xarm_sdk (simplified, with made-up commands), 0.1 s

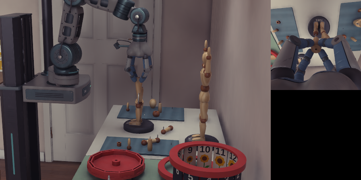R 452 -201 237, 0 0 -100, 76 65 0, 24, tips 0 -20 157, 21 0 157, 0 23 157, -21 0 157. Base. Camera 620 -1902 631, -10 96 -25, 99 11 1
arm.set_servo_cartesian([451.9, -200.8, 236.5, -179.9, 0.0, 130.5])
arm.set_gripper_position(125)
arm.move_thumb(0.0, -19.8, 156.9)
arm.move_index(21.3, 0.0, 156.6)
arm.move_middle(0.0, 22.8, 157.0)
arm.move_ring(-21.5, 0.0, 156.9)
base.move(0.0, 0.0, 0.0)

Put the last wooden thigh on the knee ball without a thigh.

arm.set_servo_cartesian([451.8, -200.8, 198.8, -180.0, 0.1, 130.5])
arm.set_gripper_position(40)
arm.move_thumb(0.0, -13.6, 154.3)
arm.move_index(12.3, 0.0, 152.6)
arm.move_middle(0.0, 9.9, 151.1)
arm.move_ring(-10.9, 0.0, 152.3)
